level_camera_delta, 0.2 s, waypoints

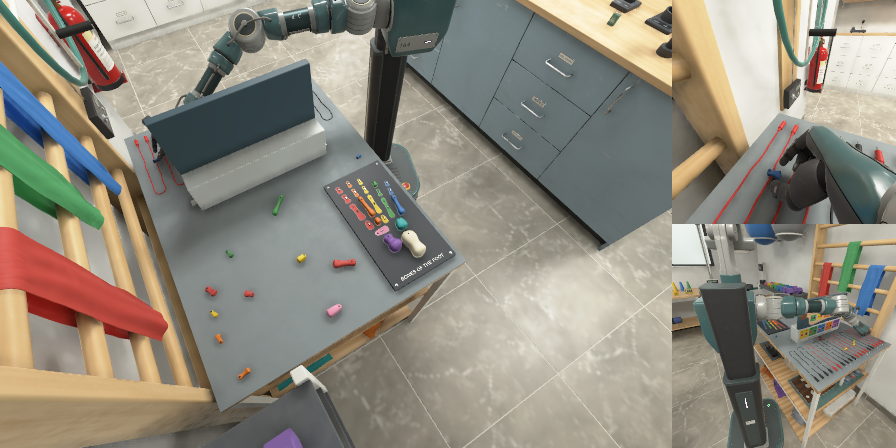R -635 854 762, -47 81 -37, -62 -1 78, 12, tips 15 27 124, 15 66 126, 7 43 74, -10 40 66, -22 39 59. Base. Camera 1692, -2 88 48, 100 2 0

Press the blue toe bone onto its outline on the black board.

R500499500500501500501t500500500i500500500m500500499r500500500l500500500 B500500500
